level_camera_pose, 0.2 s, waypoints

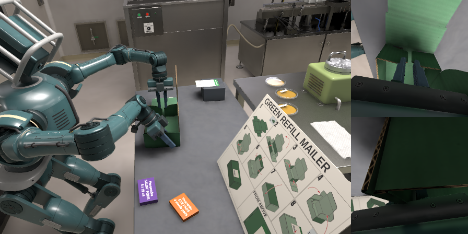R -48 625 767, 58 81 -8, -3 12 99, 23. L -90 580 988, 2 98 -18, 100 -2 1, 18. Base. Camera 648, -3 55 84, 100 5 0
R488656442558581492497512599023 L478645497502598482600498501018 B500500500

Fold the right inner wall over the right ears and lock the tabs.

R488662440559580490497515599022 L478650498500599484600500501022
